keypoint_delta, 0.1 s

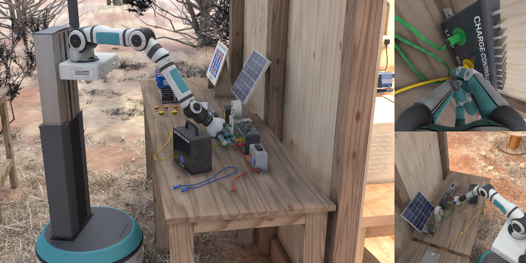R 165 852 2288, 77 64 9, 31 -23 -92, 30, tips 0 32 91, -3 -10 143, -7 8 144, -16 22 108, 18 6 106. Base. Camera 897, 0 33 94, 100 1 0

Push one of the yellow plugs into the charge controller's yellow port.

R513495502503497496500499505t500496510i513512505m516497504r500500500l505502485 B500500500
